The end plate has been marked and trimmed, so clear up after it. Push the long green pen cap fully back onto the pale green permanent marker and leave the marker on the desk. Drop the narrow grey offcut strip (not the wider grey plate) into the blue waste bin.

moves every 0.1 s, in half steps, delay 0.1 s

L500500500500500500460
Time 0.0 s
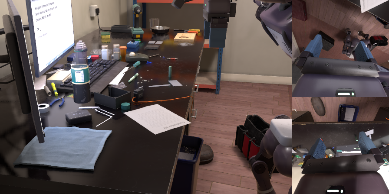C521 R580562653501600500496500400094e646497706 L544548467500600500503500600094e620513426

R496502503500502500500 L499502506500502500460
R489508506498506500500 L499506518500504502460
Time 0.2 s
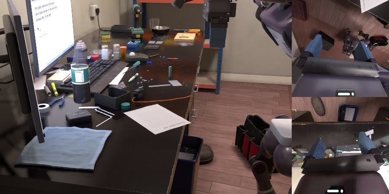C521 R580562653501600500496500400094e646497706 L544548467500600500503500600094e620513426

R475518511496514499500 L497514539503508504460
R462526517494520499500 L495520562503510504465
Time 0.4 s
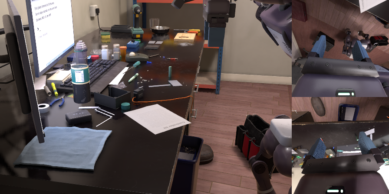C521 R578563654501600499493499400094e645497707 L544549469499600500505500600068e619514426

R447536524492528499500 L491526583503514506500e414600487
R438542530492534499500 L489534598505518507500
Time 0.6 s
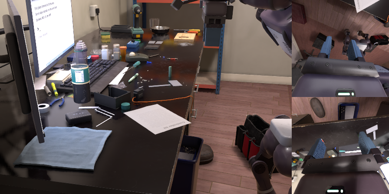C521 R573567657501600496482496402094e640500708 L543552479497600502510499599040e609525424

R435544532490536500500 L489534608505522507500
R433544533490536500500 L491534609505520507500e394588532
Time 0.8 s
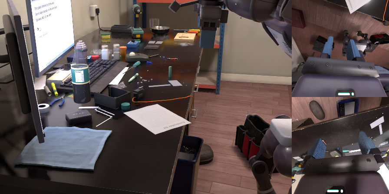C521 R566571660501600492470493405094e635503710 L542555490494600504518497598040e598536425

R432544531490536500500 L491534609505520507500e408554539
R434544530490536500460 L491534607505520507500e411544549
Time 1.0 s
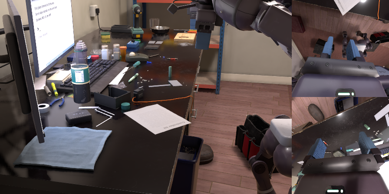C521 R561575662500599490460491409094e633505712 L541558498493600506523496597040e593541427

R438540526492534499460 L491532609505522507500e416534552
R440536517494532499460 L491536609505520507500e421528557
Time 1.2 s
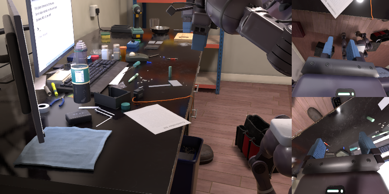C521 R554579665499599486449487415094e628511714 L540561510490599508531496595040e583545432

R446532506496528499500 L491536607505520507500e422532565
R455522496500526500460 L491534607506520509500e423540571
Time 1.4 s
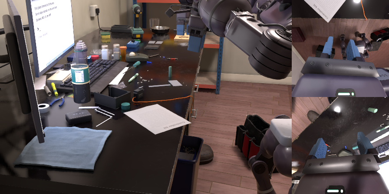C521 R548583667498599484440486421079e623519717 L539565521489599510537495593040e575548438

R459518487502524500460 L491534607506522509500e427542578
R458516483502522498465 L490536610505520507500e433540581
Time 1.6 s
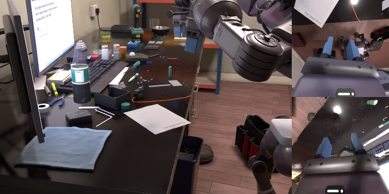C521 R544585666497599485433487427049e619529719 L539569532486598512544495589040e567552445

R460516483502520498500 L491534609505520507500
R462516482502520498500 L491534609505520507500
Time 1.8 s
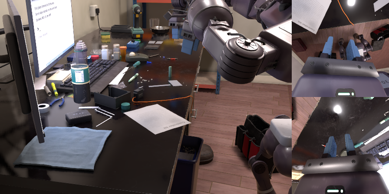C521 R539587664497599485427488432022e614539720 L538572544485598515551495586040e559556454

R460516483502520500500 L491536607505520507500
R460516483502520500500 L489536608505520507500
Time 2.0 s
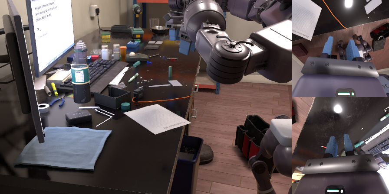C521 R535589663497599486422489438022e609546719 L537576555484597518557495582040e554560463

R460516483502520498500 L491534607506520509500
R462514482502522498500 L493532609508520509500
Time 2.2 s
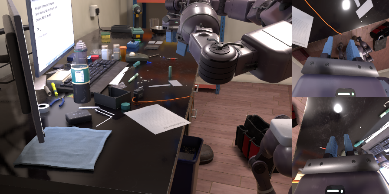C521 R531590661496599488418490443022e604552717 L536579566483596520563495577040e549563473

R460516483502522498500 L491534609507522507500
R461516485502520500500 L489534608505522507500
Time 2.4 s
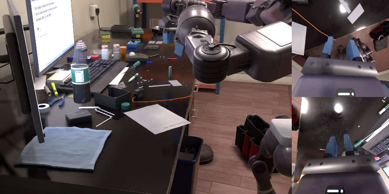C521 R526592659496599489413491452022e598558714 L535584580481595525570495571040e545567486

R462516482502520500500 L489534608505520507500
R462514482502522498500 L491534609506520509500
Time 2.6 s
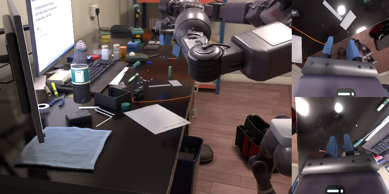C521 R523594657496599490410492456022e596559713 L534586589481594527574496567040e544568491

R460514483502522498500 L491534609506520509500
R460516483502520498500 L491534607505520507500
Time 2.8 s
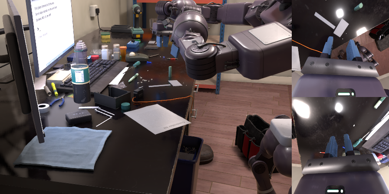C521 R519595655496599490407493464022e592562710 L534590600480593530579497561040e543569500

R463516484502520500500 L490536601505518507500
R463514484504520499500 L491540593505518507500
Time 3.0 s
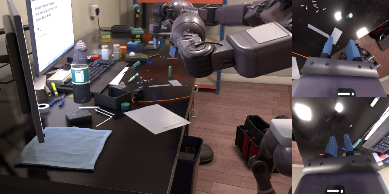C521 R514597653496600492404494472022e586565706 L533594614480592533584499554040e542571514

R460516483504520497500 L491544575505514505500
R460516481502522498500 L493546552505510503500
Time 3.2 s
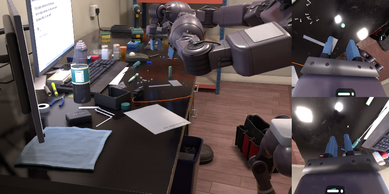C521 R511598652496600493403495477022e584566705 L532598621480591535587500550040e543572518

R460516483502522498500 L495540527e510528521
R463514484502520500500 L498530511
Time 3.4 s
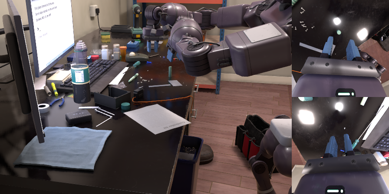C521 R506601650497600494401496487022e579569700 L532603626480591537588500547040e544575523

R460514483502520500500 L498518502
R462514482502520500500
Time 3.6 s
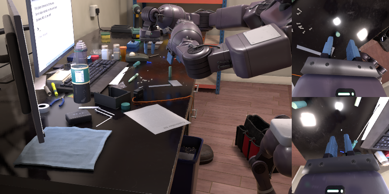C521 R502602648497600495400497494022e575570696 L532605626480591537588500547040e545577523

R462516482502522498500
R462516482502522498500
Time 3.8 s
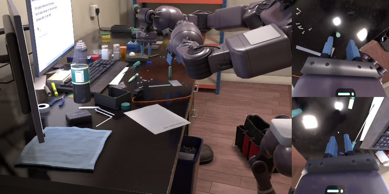C521 R499603647497600496400497500022e574571695 L532606626480591537588500547040e545577523

R463514484502520498500
R467512486502516500500
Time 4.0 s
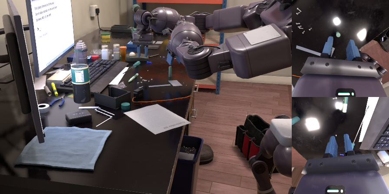C521 R494605645498600497400499509022e569572689 L531606626480591537588500547040e545577523

R476510490502512500500
R484506493502508500500
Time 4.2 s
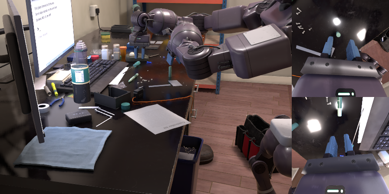C521 R492606644498600498401498513022e568572688 L531606626480591537588500547040e545577523

R491504496500504500500 L500500500500502500500
hold
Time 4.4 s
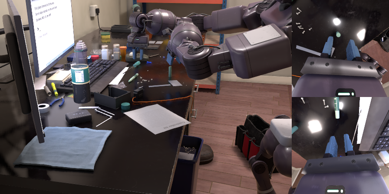C521 R490607643499600498401499515022e566572686 L531606626480591537588500547040e545577523

hold
hold
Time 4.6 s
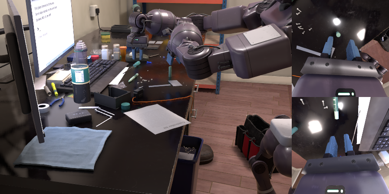C521 R490607643498600498401499516022e566573685 L531606626480591537588500547040e545577523

L496508503
L493518507
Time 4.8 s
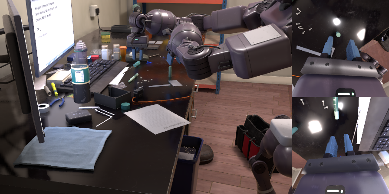C521 R490607643498600498401499516022e566573685 L531606626480591537588500547040e545577523

L490532512
L487542517
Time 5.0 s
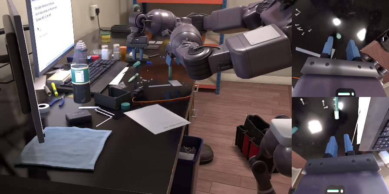C521 R490607643498600498401499516022e566573685 L531608627480591537588500547040e545578524

L483548519
L483546519
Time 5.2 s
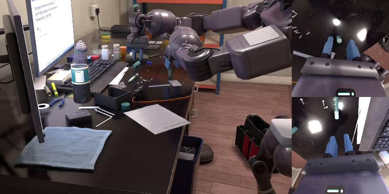C521 R490607643498600498401499516022e566573685 L529613629481591537588500547040e546579525

L486534515
L492524510
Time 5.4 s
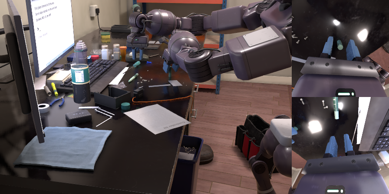C521 R490607643498600498401499516022e566573685 L527617631481591537588500547040e547581527

hold
hold
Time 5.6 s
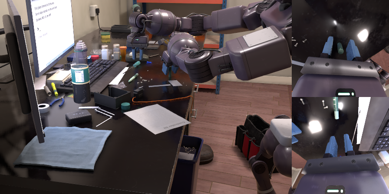C521 R490607643498600498401499516022e566573685 L526619632480591537588500547040e547582528

L500500500
L500500500500500500460
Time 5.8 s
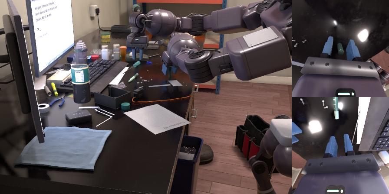C521 R490607643498600498401499516022e566573685 L526619632480591537588500547040e547582528

hold
hold
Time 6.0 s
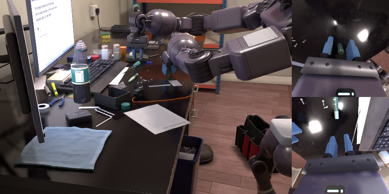C521 R490607643498600498401499516022e566573685 L526620632480591537588500547040e547582528

hold
hold
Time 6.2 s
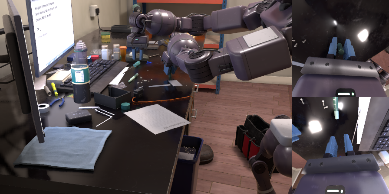C521 R490607643498600498401499516022e566573685 L526620632480591537588500547014e547582528

hold
hold
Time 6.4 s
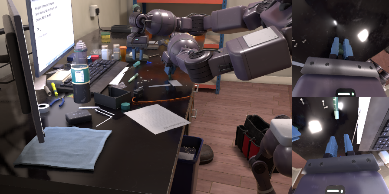C521 R490607643498600498401499516022e566573685 L526620632480591537588500547013e547582528

hold
R499500496500502500500 L500492500
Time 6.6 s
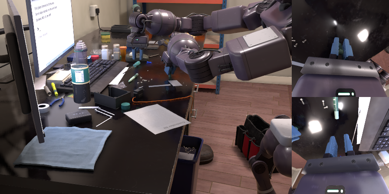C521 R490607643498600498401499516022e566573685 L526620632480591537588500547013e547582528

R498500490500504500500 L500482500
R497500482502506500500 L499468496502498500500
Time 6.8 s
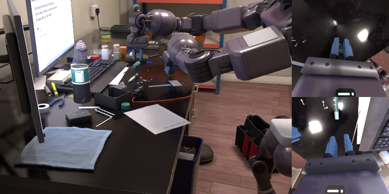C521 R490607643498600498401499517022e566573685 L526619632480591537588500547013e547582528

R495500474502506500500 L501458492506496497500
R494500467502508498500 L499454484511494494500
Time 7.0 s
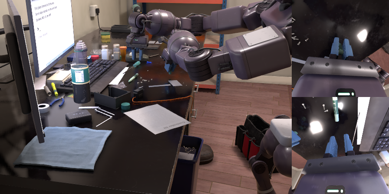C521 R490607641498600499402499519022e565573684 L527615631480590538588499547013e547580528

R491500463500510498500 L498454476517494491500
R491500461500512500500 L496464466522492488500e500522445
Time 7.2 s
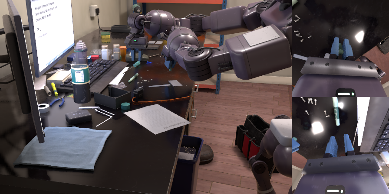C521 R489607637499600499402499522022e564573682 L527610629482589542587495549013e546579526

R491502461500512500500 L495470460528488487500
R493504461502510498500 L496478458530488484500
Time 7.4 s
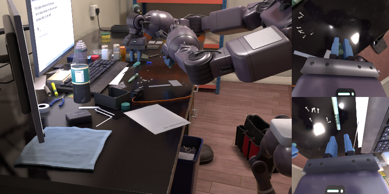C521 R488607633499600499403499526022e562573679 L526606626484586548585487551013e546580520

R491504461502510498500 L496476456530488484500
R492514467502508500500 L496476456529488482500
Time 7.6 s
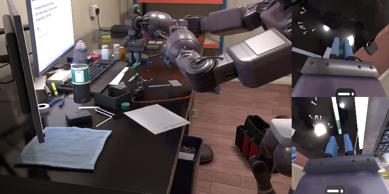C521 R487607628500600500405500530022e559574674 L526603620487580559581474553013e547586510

R495528474500506500500 L496476456530488484500
R497540484500504500500 L495480462528488485500
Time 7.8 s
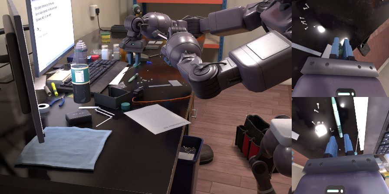C521 R486609626500600500405500532022e558574673 L525601617488575565577466553013e548588506

R497544492 L496482468524490487500
R500536498500502500500 L498486478517494491500
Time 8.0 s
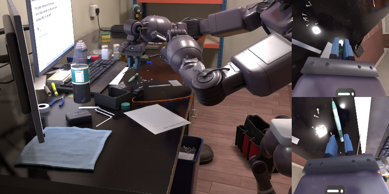C521 R486613624500600500406500533022e558576672 L525599613489569571573457553013e550591500

R500524498 L499492486509496496500
R500512500
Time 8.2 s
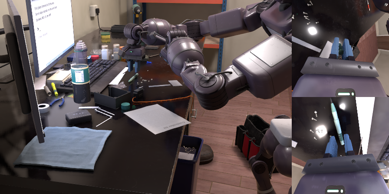C521 R486617624500600500406500534022e558578671 L525598611490566575571452552013e552593497

L500498498502500500500
L498500500
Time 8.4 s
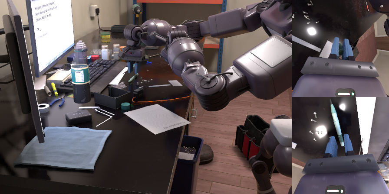C521 R486618624500600500406500534022e559578671 L525598610489565575571452552013e552593496

hold
hold
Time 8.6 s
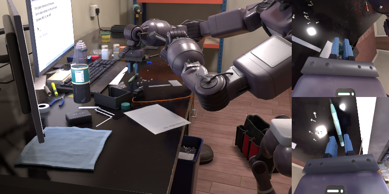C521 R486618624500600500406500534022e559579671 L525598610489565575571451552013e552594496

hold
R500502498
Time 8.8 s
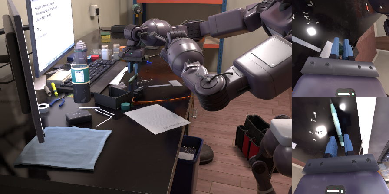C521 R486618624500600500406500534022e559579671 L525598610490565575571451552013e552594496

R498506498500498500500
R497508496
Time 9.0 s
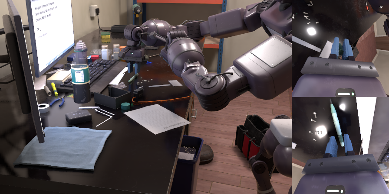C521 R486618624500600500406500534022e559579671 L525598610490565575571452552013e552594496

R497510496500498500500
R499510496500496500500
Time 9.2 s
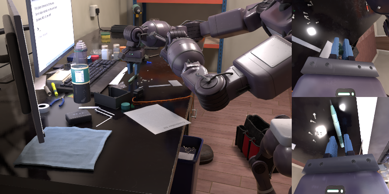C521 R486619623500600500405500533022e558579670 L525598610490565575571452552013e552594496

R499510496
R500510498
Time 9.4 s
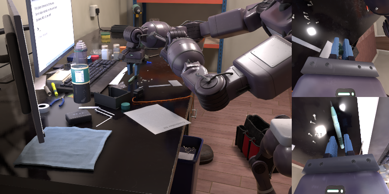C521 R486620623500600500405500531022e558579670 L525598610490565575571452552013e552594496

R500510498
R500512500
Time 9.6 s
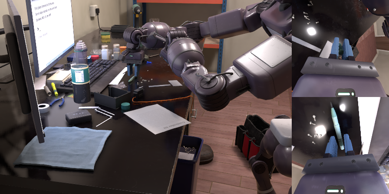C521 R486621623500600500405500531022e558580670 L525598610490565575571452552013e552594496

R500512500
R500512500
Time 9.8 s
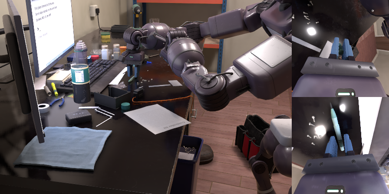C521 R486622623500600500405500531022e559580669 L525598610490565575571452551013e552594496

R500510500
R500510500
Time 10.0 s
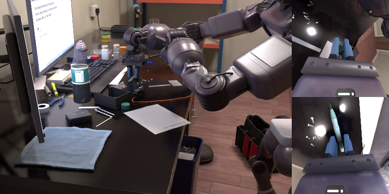C521 R486623623500600500405500531022e559581669 L525598610490565575571452552013e552594496

R500510500
R500510500
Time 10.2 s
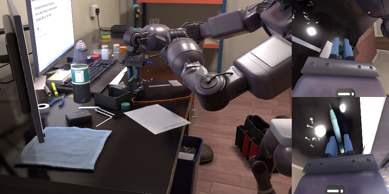C521 R486624623500600500405500531022e559581669 L525598610490565575571452552013e552594496

R500510500
R500500500
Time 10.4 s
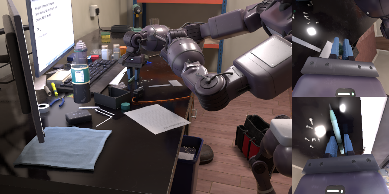C521 R486625623500600500405500531022e559581669 L525598610489565575571452551013e552593496

hold
hold
